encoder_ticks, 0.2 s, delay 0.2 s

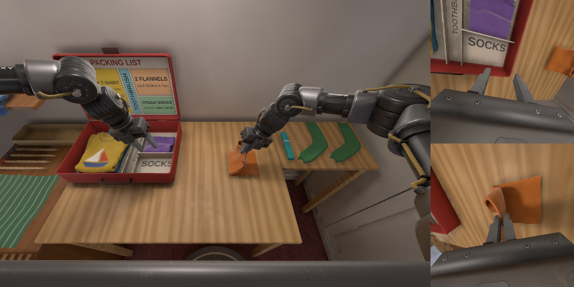R joints 83 28 -102 91 -56 3 -30, 543 -121 102, 0 37 -93, 4 -93 -37, 7. L joints 104 44 -116 112 -57 7 -23, 501 252 192, 5 -24 -97, 0 -97 24, 50. Torso joints 747. Base. Head 0 52. Camera 125 0 686, 62 0 -79, 0 -100 0
2991,2368,888,3083,1416,2087,1708,7,3235,2549,727,3318,1396,2123,1790,50,747,0,0,2048,2049,2639

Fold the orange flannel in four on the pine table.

2920,2464,908,3049,1519,2181,1584,4,3235,2549,727,3317,1396,2123,1789,50,747,0,0,2048,2049,2639
